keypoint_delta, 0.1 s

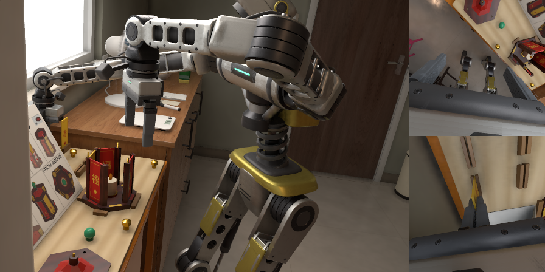R -470 531 1209, 0 100 -1, 100 0 -7, 2. L -107 301 790, 0 100 0, -46 0 89, 110. Base. Camera 1373, 4 35 94, 99 -12 0

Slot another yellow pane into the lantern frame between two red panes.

R500492500505501500496501500 B500500500
